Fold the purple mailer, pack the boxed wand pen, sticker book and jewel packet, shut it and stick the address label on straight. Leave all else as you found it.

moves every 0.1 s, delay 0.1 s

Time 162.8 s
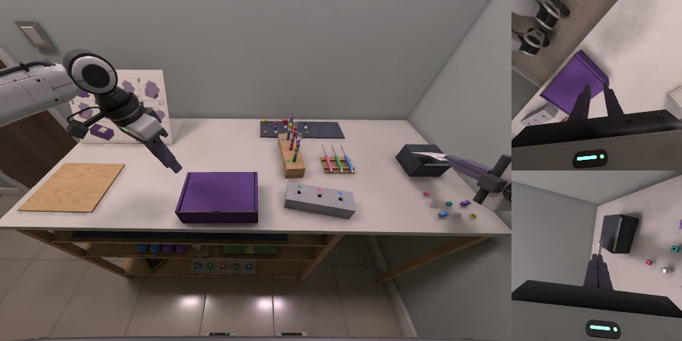C548 R644599351501536593500593464000e636539222 L439596338517598509418509557030e379534275 E500548

R473500497501499500500
R468500496
R465500496501500500500
R461500496
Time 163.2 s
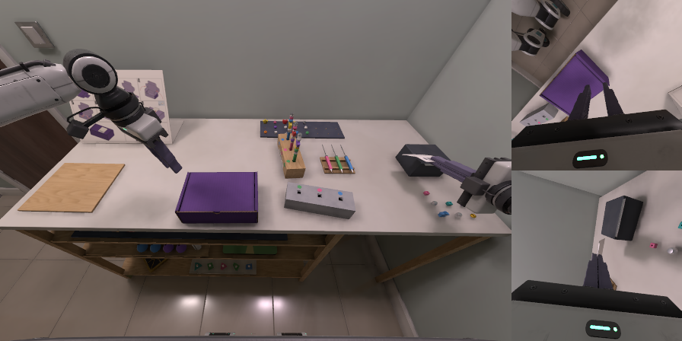C548 R631599350500535594500594465000e636538222 L439596338517598509418509557030e379534275 E500548

R454500495501500500500
R449500494501499500500
R447499493502500500500
R447499493502500500500
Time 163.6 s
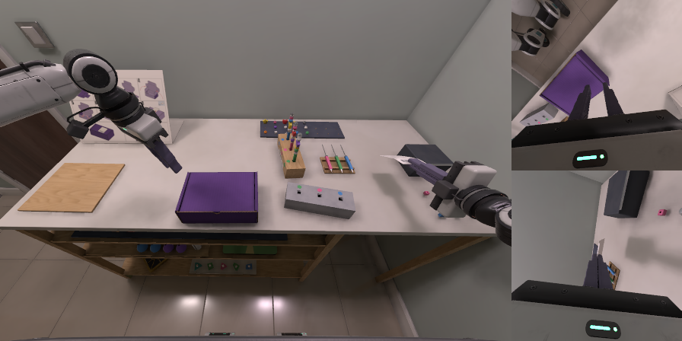C548 R611599347500533594500594467000e636538225 L439596338517598509418509557030e379534275 E500548

R447500494
R447500494501499500500
R446500494502499500500
R446500494
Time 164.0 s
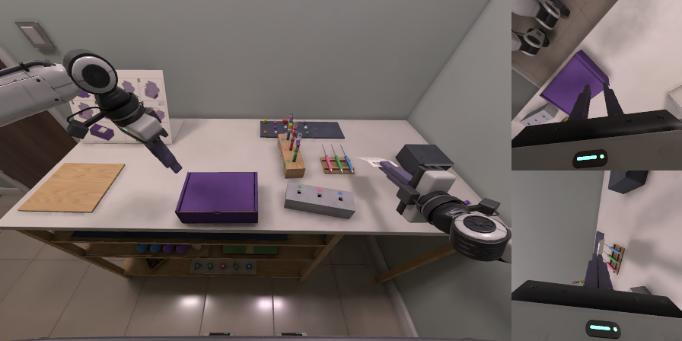C548 R588599344500531595500595469000e635540238 L439596338517598509418509557030e379534275 E500548

R447500494501500500500
R447499494502500500500e482512551
R447499494e476517551
R447499494502499500500e470519550
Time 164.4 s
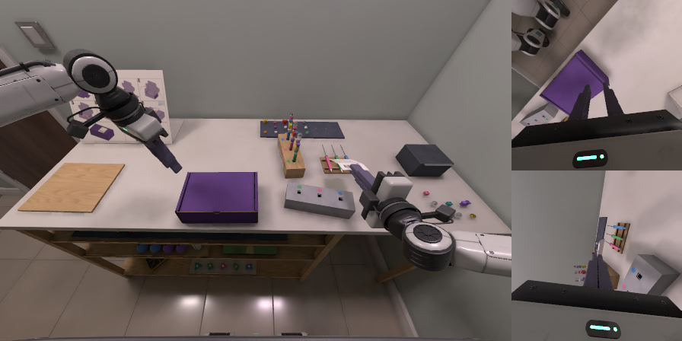C548 R564599341500529596500596471000e627547259 L439596338517598509418509557030e379534275 E500548

R447501493e464522548
R447499494502500500500
R447500494
R447500494501500500500 L506501501500497501500
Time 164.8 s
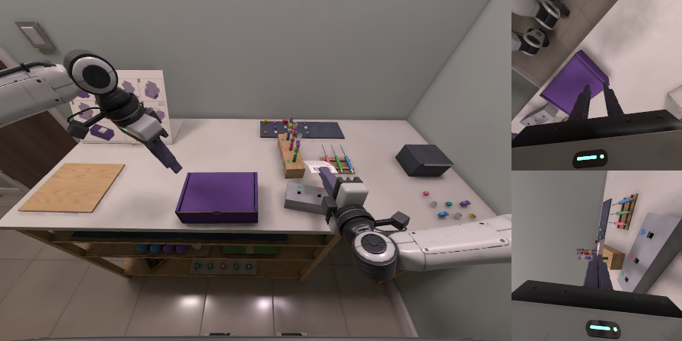C548 R541599338499527596500596473000e610557279 L439596338517598509418509557030e379534275 E500548

R447500493502499500500 L519502504499491502500
R447500494e446521525 L530503506497486503500
R447499494502500500500e444519521 L533504507497483503500
R447500493e444518515 L533505506497483503500
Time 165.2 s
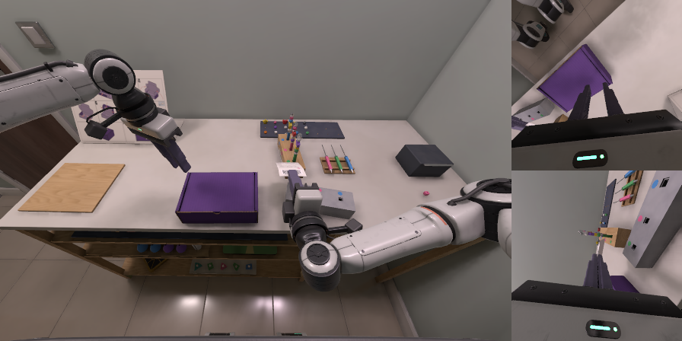C548 R518599336499524597500597476000e586567290 L448597340512599508410507544030e388534283 E500548

R447500492501499500500e445516509 L533504506497484503500
R447500491e446514505 L533504506497484504500
R447501489 L533504506498484504500
R448502487e450520490 L533504506498484503500
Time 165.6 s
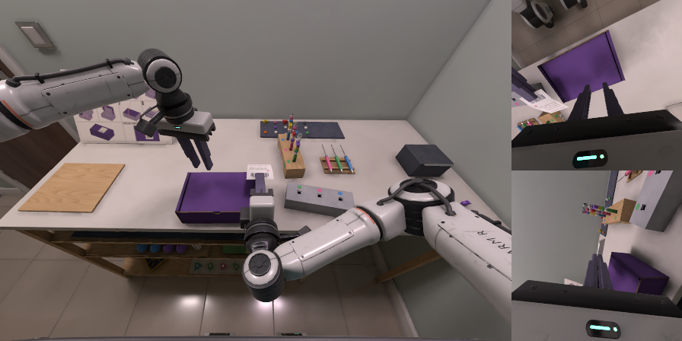C548 R495599332499523597500597477000e562573292 L463599343505600506402504520030e402533293 E500548

R449502485e451519486 L532504506497483503500
R459502487 L526504505498487502500
R479501494 L514502503499494501500
R494500499
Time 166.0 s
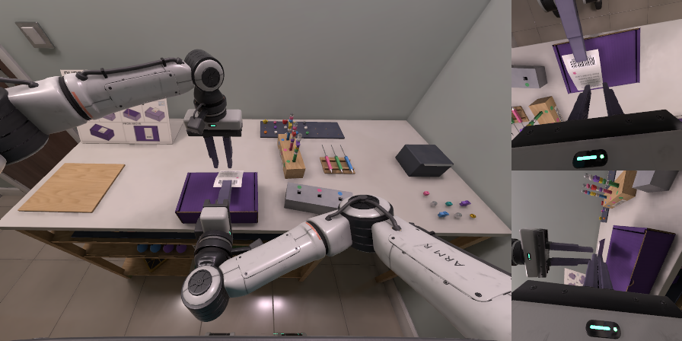C548 R476600326499523597500597477000e546579287 L475601345500600503400500499030e415533298 E500548

hold
hold
R501508500501499500500 L500505500
R501515500501498500500 L500511500
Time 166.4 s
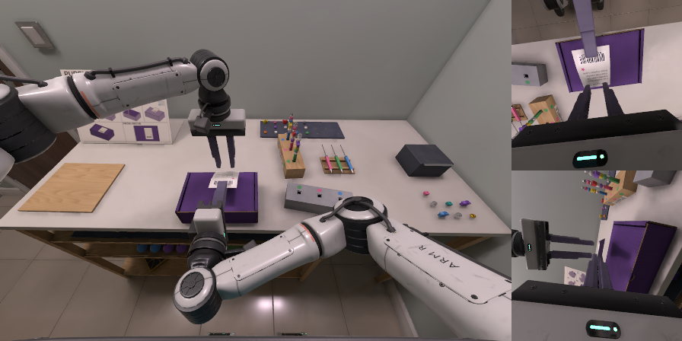C548 R475600326498523597500597477000e547579287 L475601345500600503400500499030e415534298 E500548

R501517500 L500513500
R500515500 L500512500
R500513498 L500512500
R500511497e502509493 L500513500
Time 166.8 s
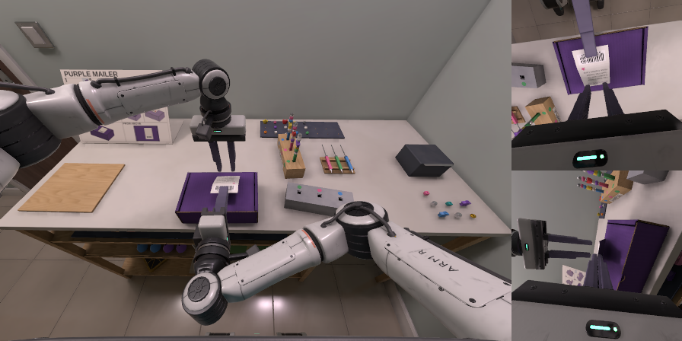C548 R476607326497522597501598478000e548582286 L475606345500600502400500499030e415537298 E500548

R500510497e503511491 L500516500
R500510497e503511492 L500518500
R500508497 L500516500
R500505497 L500514500
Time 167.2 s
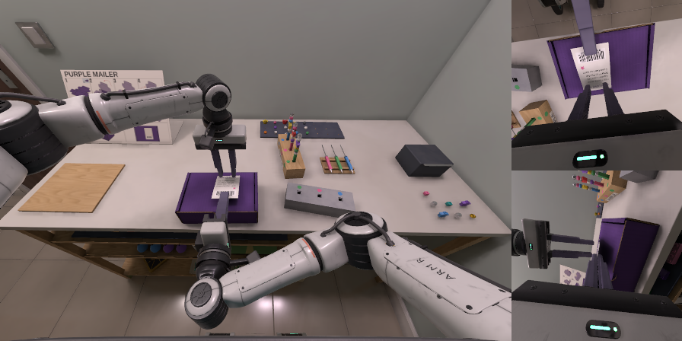C548 R475611325497522597501597478000e548586282 L475613345500600502400500499030e415540298 E500548

L500512500e499502499
L500510500
L500505500
R500501500
